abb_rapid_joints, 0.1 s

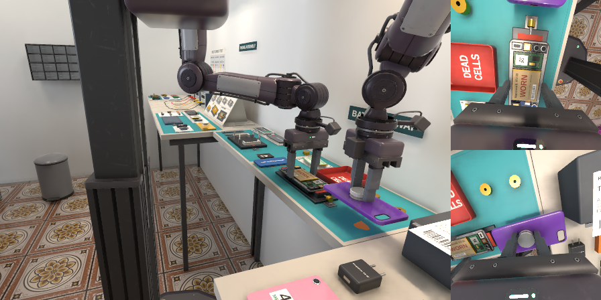R joints 72 38 -110 96 -60 -17 146, 410 -164 76, 0 0 -100, 0 -100 0, 34. L joints -3 3 -30 92 -26 -88 -23, 365 29 39, 0 0 -100, -98 -20 0, 65. Torso joints 922. Base. Camera 63 -611 321, 12 94 -31, 99 -12 2
T_ROB_R: MoveAbsJ [72.0,37.6,-110.0,95.6,-60.0,-17.3,146.1], vmax, fine, tool0;
T_ROB_R: g_MoveTo 34.1;
T_ROB_L: MoveAbsJ [-2.9,3.2,-29.8,92.0,-25.8,-87.7,-22.9], vmax, fine, tool0;
T_ROB_L: g_MoveTo 65.1;
Set_torso [922.2];
Set_base [0.0,0.0,0.0];

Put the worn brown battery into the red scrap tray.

T_ROB_R: MoveAbsJ [72.0,37.6,-110.0,95.7,-60.0,-17.4,146.1], vmax, fine, tool0;
T_ROB_R: g_MoveTo 21.7;
T_ROB_L: MoveAbsJ [-2.9,3.2,-29.8,92.1,-25.8,-87.7,-22.8], vmax, fine, tool0;
T_ROB_L: g_MoveTo 42.1;
Set_base [-0.1,0.0,0.0];
